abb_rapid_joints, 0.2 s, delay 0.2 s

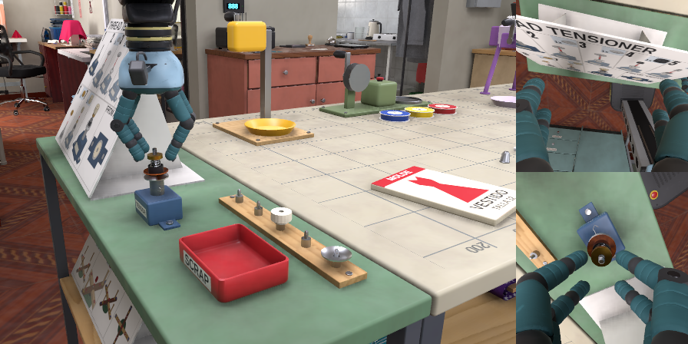R joints 103 10 -104 88 103 -80 -67, 445 27 96, 0 0 -100, -80 60 0, 27, tips 19 -22 131, 19 22 131, -19 22 131, -19 -22 131. L joints 144 42 -130 75 -54 101 -68, 499 313 329, 0 0 -100, 0 -100 0, 112, tips 19 66 131, 19 -66 131, -19 -66 131, -19 66 131. Torso joints 642. Camera 151 -556 272, 60 73 -32, 77 -63 0
T_ROB_R: MoveAbsJ [103.1,10.0,-103.5,88.2,103.2,-79.6,-67.3], vmax, fine, tool0;
T_ROB_R: g_MoveTo 27.3;
T_ROB_R: Set_thumb [18.8,-21.8,131.1];
T_ROB_R: Set_index [18.6,21.7,131.1];
T_ROB_R: Set_middle [-18.6,21.9,131.0];
T_ROB_R: Set_ring [-18.6,-21.7,131.0];
T_ROB_L: MoveAbsJ [143.8,41.9,-129.8,74.6,-54.5,101.2,-67.6], vmax, fine, tool0;
T_ROB_L: g_MoveTo 111.7;
T_ROB_L: Set_thumb [18.6,66.1,131.0];
T_ROB_L: Set_index [18.6,-66.1,131.0];
T_ROB_L: Set_middle [-18.6,-66.1,131.0];
T_ROB_L: Set_ring [-18.6,66.1,131.0];
Set_torso [642.3];

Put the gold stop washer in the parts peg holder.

T_ROB_R: MoveAbsJ [102.9,10.1,-103.6,88.4,102.9,-79.3,-67.2], vmax, fine, tool0;
T_ROB_R: g_MoveTo 21.0;
T_ROB_R: Set_thumb [18.8,-16.9,131.1];
T_ROB_R: Set_index [18.6,16.7,131.1];
T_ROB_R: Set_middle [-18.6,16.9,131.0];
T_ROB_R: Set_ring [-18.6,-16.7,131.0];
